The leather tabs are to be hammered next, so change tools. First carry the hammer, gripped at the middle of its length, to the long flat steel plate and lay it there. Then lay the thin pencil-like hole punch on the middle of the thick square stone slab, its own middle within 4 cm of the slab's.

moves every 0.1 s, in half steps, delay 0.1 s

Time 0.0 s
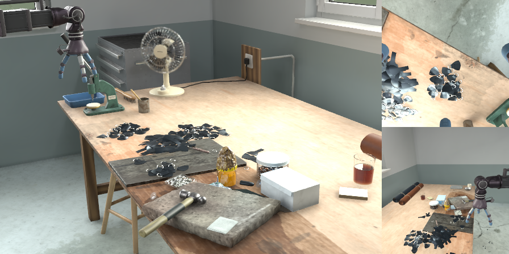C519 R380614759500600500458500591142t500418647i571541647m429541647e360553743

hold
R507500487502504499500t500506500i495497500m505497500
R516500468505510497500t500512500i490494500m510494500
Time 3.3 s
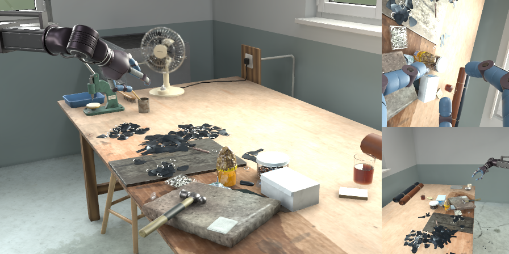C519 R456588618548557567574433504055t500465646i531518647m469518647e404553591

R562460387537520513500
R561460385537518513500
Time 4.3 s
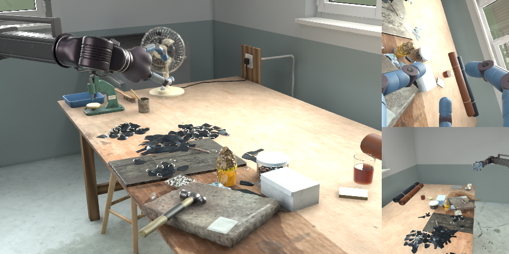C519 R476574581554534577581453464055t500465646i531518647m469518647e422553549

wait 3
R500504500
R500510500e500512500
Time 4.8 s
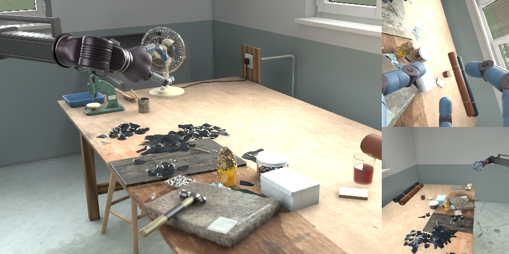C519 R476574581555534576580453464055t500465646i531518647m469518647e422553549

R500520500e500520500
R500528500e500528500
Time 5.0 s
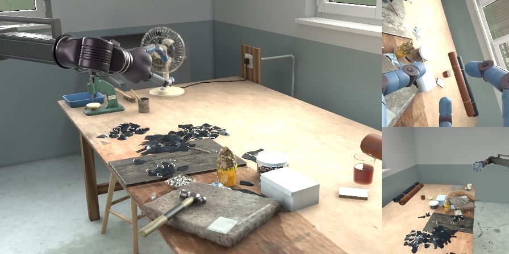C519 R476575581555534576580453464055t500465646i531518647m469518647e422553549

R500536500e500538500
R500544500e500544500
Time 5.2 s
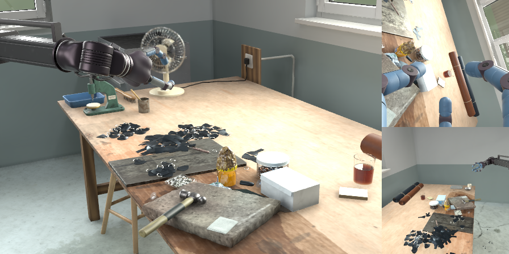C519 R476577581555534576580453464055t500465646i531518647m469518647e422555548

R500554500e501550502
R500562500e501554502
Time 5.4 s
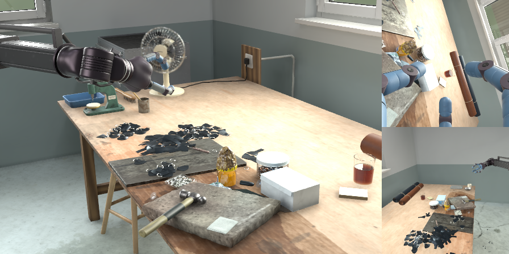C519 R476581581555534576580453464055t500465646i531518647m469518647e422559548

R501568502e502556503
R501568502e502556503
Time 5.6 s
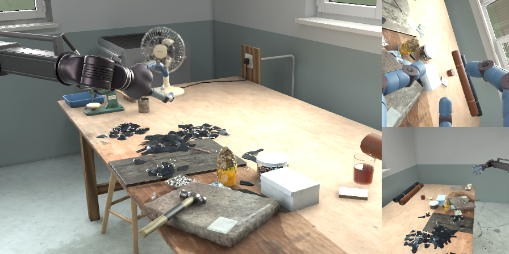C519 R476586581554535576581453464055t500465646i531518647m469518647e422564549

R500566500e501556502
R500562500e500556500
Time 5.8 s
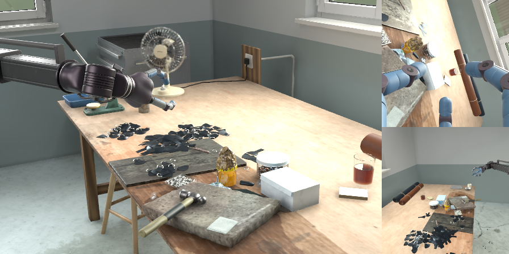C519 R476592581554536576581453464055t500465646i531518647m469518647e423569549

R500562500e500556500
R500562500e500556500
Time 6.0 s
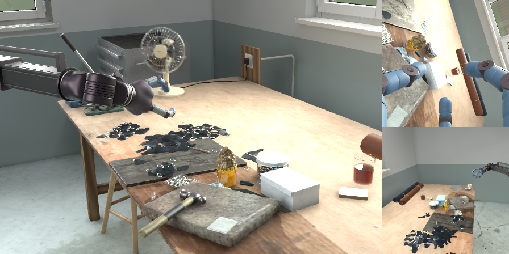C519 R476597581554536576581453464055t500465646i531518647m469518647e423574549

R500562500e500556500
R500560500e500556500
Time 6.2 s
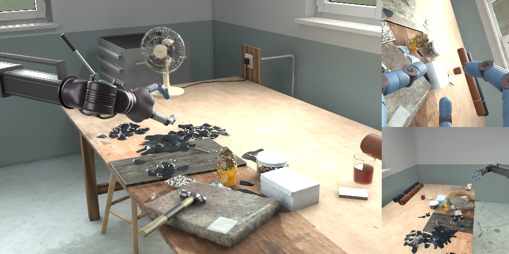C519 R476602581554536576581453464055t500465646i531518647m469518647e423579549

R500560500e500556500
R500562500e500556500
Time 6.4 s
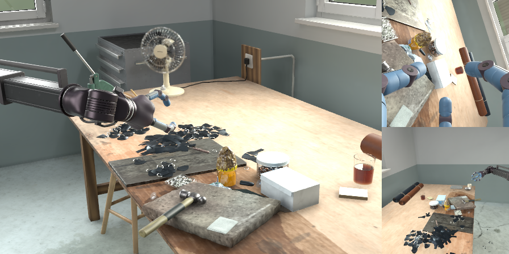C519 R476607581554536576581453464055t500465646i531518647m469518647e423584549

R500562500e500556500
R500562500e500556500
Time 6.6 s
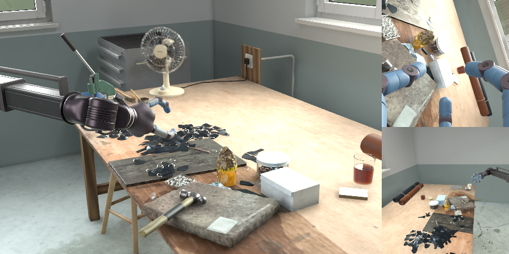C519 R476612581554536576581453464055t500465646i531518647m469518647e423589549

R500562500e500556500
R500564500e501556502
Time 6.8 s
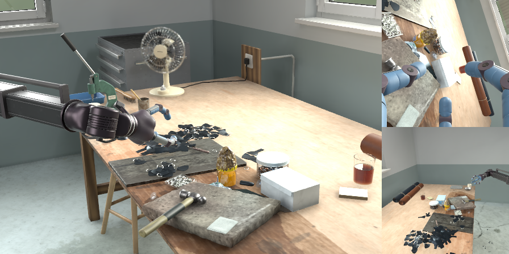C519 R476617581554536576581453464055t500465646i531518647m469518647e423594549

R500564500e501556502
R500560500e500556500
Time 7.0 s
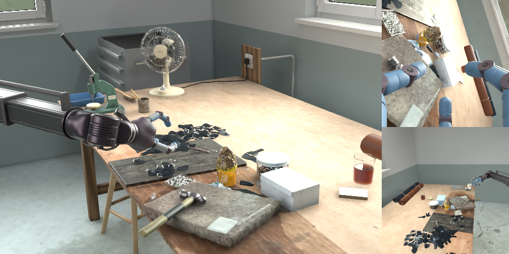C519 R476622581554536576581453464055t500465646i531518647m469518647e423599549

R500560500e500556500
R500560500e500556500
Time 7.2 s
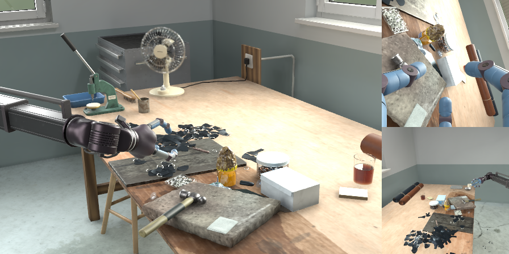C519 R476627581554536576581453464055t500465646i531518647m469518647e423604549

R500564500e501556502
R500564500e501556502
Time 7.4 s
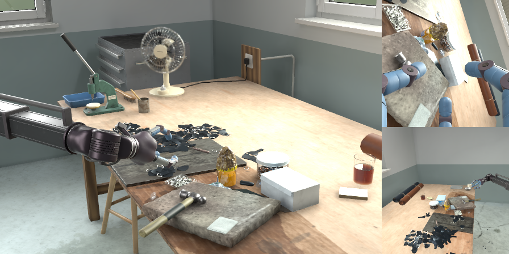C519 R476632581554536576581453464055t500465646i531518647m469518647e423609549

R500562500e501556502
R500562500e501556502
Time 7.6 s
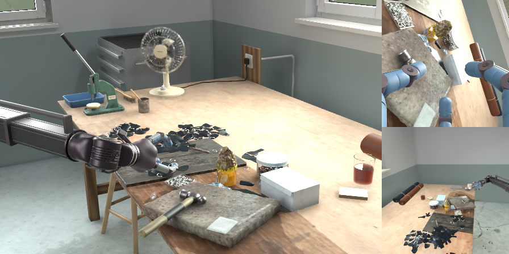C519 R476637581554536576581453465055t500465646i531518647m469518647e423614549

R500560500e498556501
R500562500e499556503
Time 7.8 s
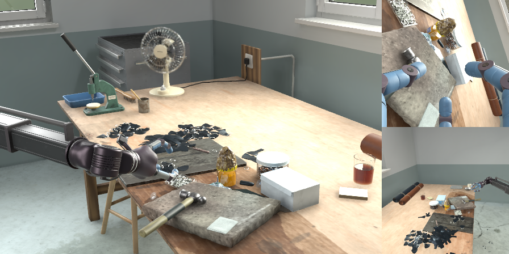C519 R476642581554536576581453464055t500465646i531518647m469518647e423619549

R500562500e498556501
R500562500e499556503
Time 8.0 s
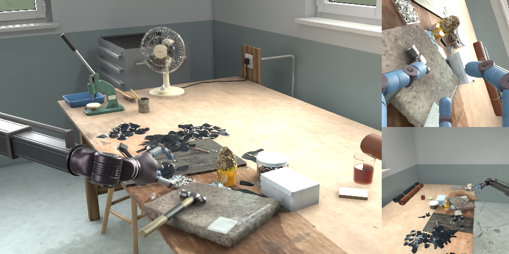C519 R476647581554536576581453464055t500465646i531518647m469518647e423624549

R500560500e498556501
R500562500e499556503
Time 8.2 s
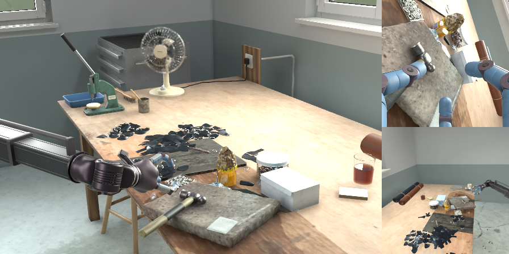C519 R476652581554536576581453464055t500465646i531518647m469518647e423629549

R500562500e498556501
R500558500e498556501
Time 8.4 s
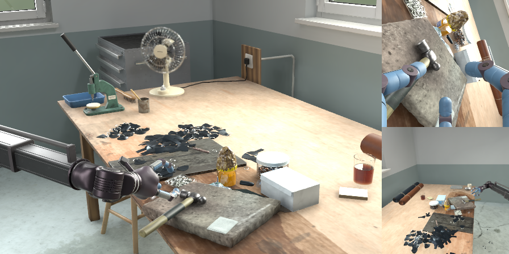C519 R476657581554536576581453464055t500465646i531518647m469518647e423634549

R500550500e497556499
R500542500e497548499
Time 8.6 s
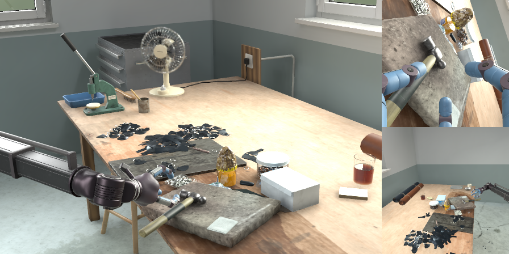C519 R476662581554535576581453464055t500465646i531518647m469518647e423639549

R500532500e498536501
R501520502e498522501
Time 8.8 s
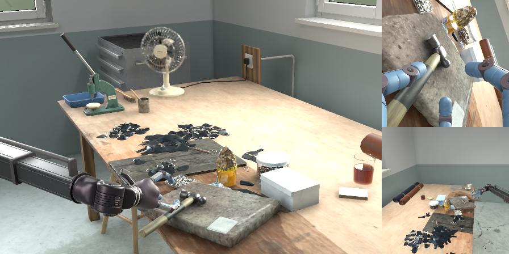C519 R476665581555534576580453464055t500465646i531518647m469518647e423643548

R498510501e498512501
hold
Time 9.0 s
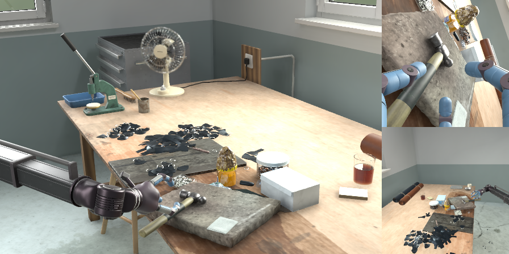C519 R476667581555534576580453464055t500465646i531518647m469518647e423646548

R500502500
hold
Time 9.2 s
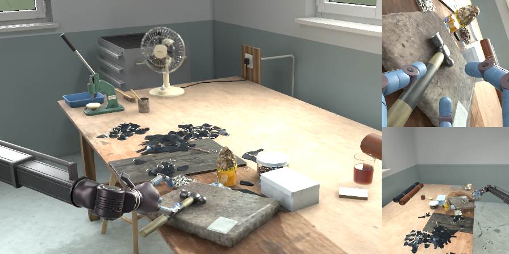C519 R476667581555534576580453464055t500465646i531518647m469518647e422646549

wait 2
R500514500494500506500t500501500i499499500m501499500
R502530499487500510500t500502500i497498500m503498500
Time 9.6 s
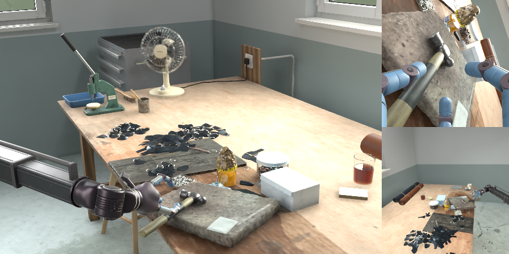C519 R476667581554535576580453464055t500465646i531518647m469518647e423646548

R502548496478502515500t500508498i489494497m511494497
R504556495475502517500t500502500i497499500m503499500
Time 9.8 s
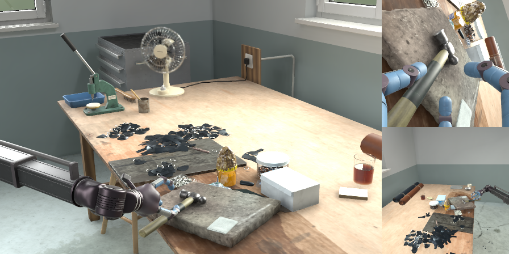C519 R476670581553539575582454466052t500466646i529517647m471517647e423646549

R502556496476502518500t500508498i490494497m510494497
R502550499478500517500t500497501i504502501m496502501
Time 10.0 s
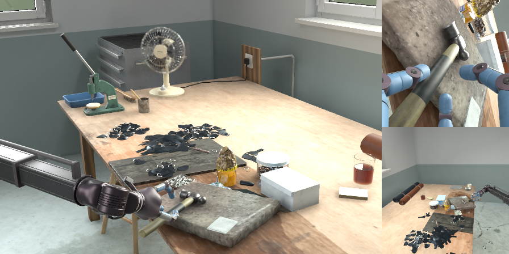C519 R476675580552548571584456469042t500469646i525515646m475515646e424646550

R500540500482500513500
R500528500487500510500
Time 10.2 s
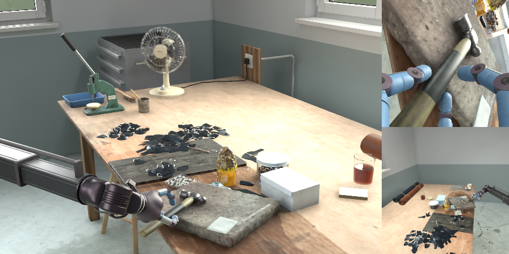C519 R476680580549555568586458471040t500470646i524514645m476514645e426646552

R500516500i503502501m497502501
hold
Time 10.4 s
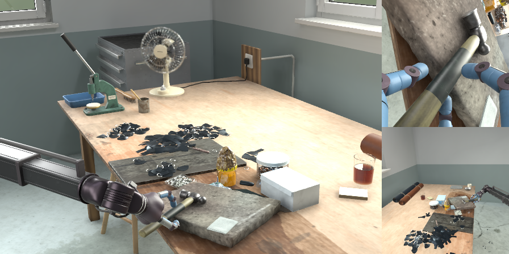C519 R476682580548558566587459473048t500467646i528516646m472516646e426646553

R501504502498500501500
hold
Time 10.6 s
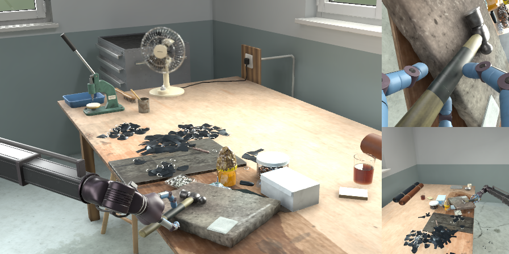C519 R476682580547559565587460473049t500467646i528516647m472516647e427646554

hold
hold
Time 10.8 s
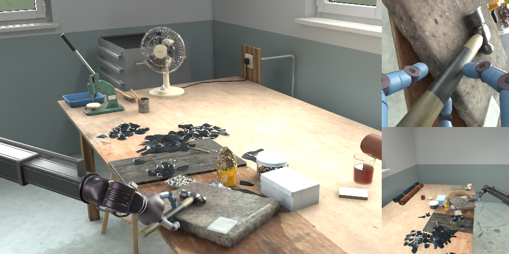C519 R477683580547559565588460473049t500467646i528516647m472516647e427646554

Rt500505500i495497500m505497500
Rt500510500i490494500m510494500
Rt500511500i490494500m510494500
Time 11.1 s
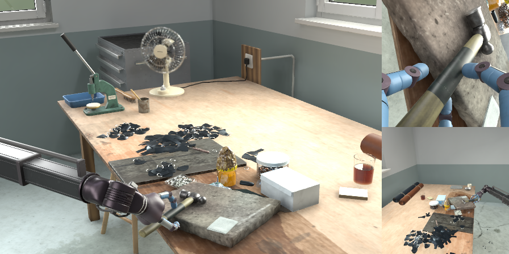C519 R477683580547559565588460473045t500470646i526515647m474515647e427646554

Rt500511500i501500500m511494500
R499500498t500511500m511494500
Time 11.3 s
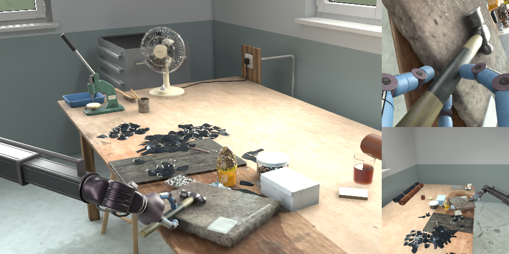C519 R476682580547559565587460473033t500477646i524514648m480511647e427646554

Rt500503499i493496497m503498498
Rt500502498i487492496m504497496
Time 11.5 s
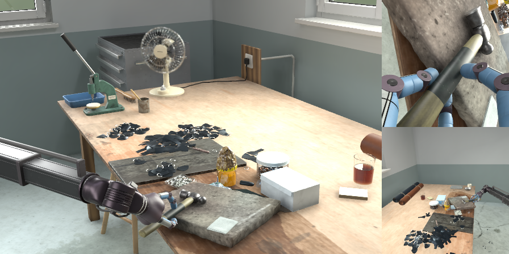C519 R476683580547559565587460473026t500483647i526515647m486508647e427646554

R500498500502500499500t500505497i482490495m507496495
R500500500t500507497i484491495m509495496
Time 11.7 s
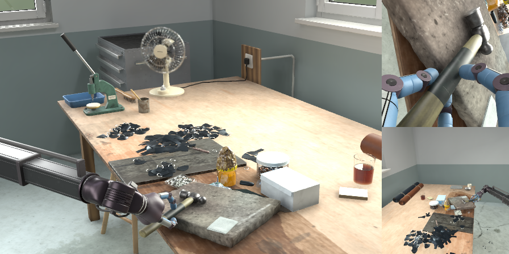C519 R476682580547559565587460473025t500481646i524514647m485508645e427646554

Rt500508497i484491495m511495496
R500502500t500509496i483490494m512495495
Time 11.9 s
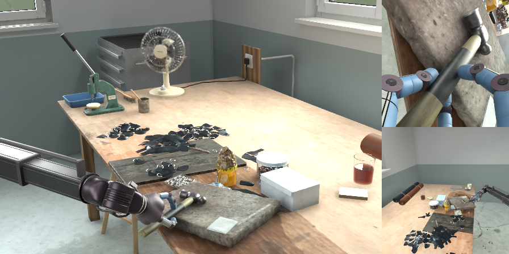C519 R476682580548558566587459473024t500482646i523513648m485507646e427646554

Rt500510496i482490493m513495494
Rt500511495i481489491m513494493
R500500500t500512495i480488491m514494493
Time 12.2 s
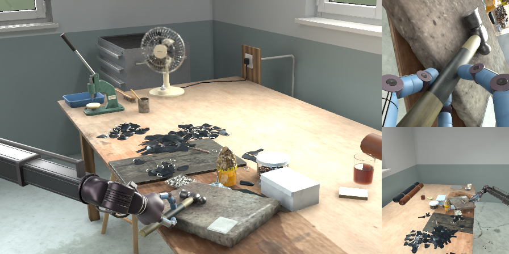C519 R476682580548558566587459473024t500482646i523513648m486507646e427646553

R500498500500500500500i479488490m515493492
R500492500503500498500t500513494i478487489m516493491
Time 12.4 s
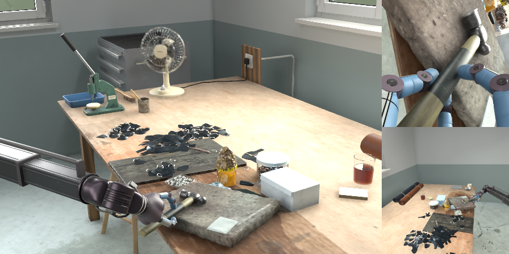C519 R476682580548558566587459473023t500482646i523513648m486507646e427646553

R499482498509500492500t500513493i477486488m517492490
R499472498513500490500t500514493i476486488m518492490
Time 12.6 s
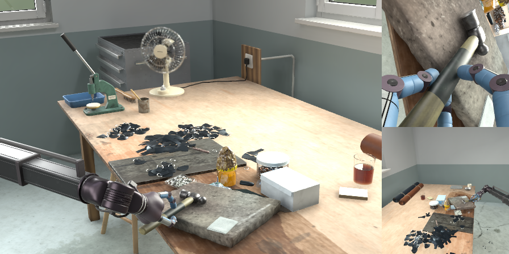C519 R477681580548557567587459472022t500483646i522513648m486507646e426646553

R499470498515500489500t500515492i477486488m519491489
R500468500513500490500t500518491i480488489m521492488
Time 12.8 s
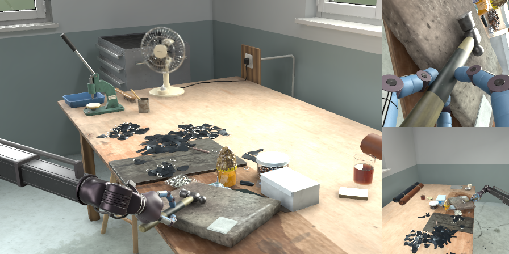C519 R476679580550553569586457471021t500482646i518511647m485506646e426646552

R499478498509500492500i480487488m523492486
R499484498t499519490i479486487m524491485
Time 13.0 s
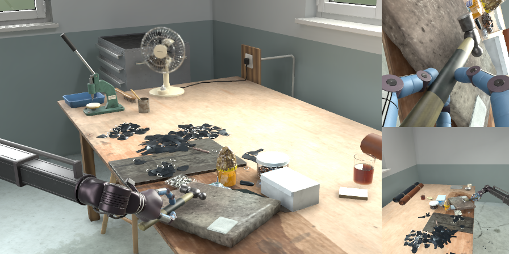C519 R477677580551549570585456469021t500482646i518512647m485506646e425646551

Rt499520489i479485486m525491484
R498492501505500497500t499521489i478484486m526490484
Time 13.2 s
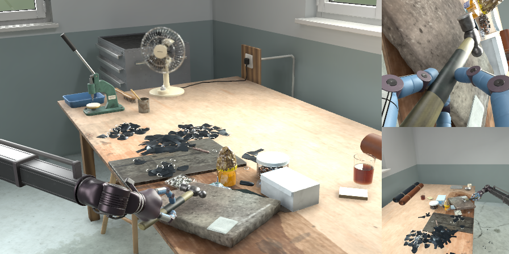C519 R477676580552548571584456469021t500482646i518511647m485505646e425646551

Rt499522488i477483485m527490483
Rt499522488i476483484m528489482
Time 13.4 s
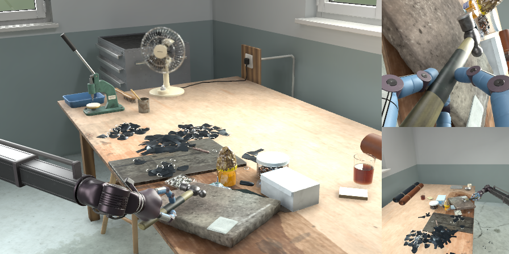C519 R476676580552548571584456469021t500482646i518511647m485505646e424646551

Rt499523487i475482483m528489481
Rt499524486i474482482m529488480
Rt499525485i473481481m530488479
R500492500503500498500t499525485m531487478
Rt499526484i472480479m532487477
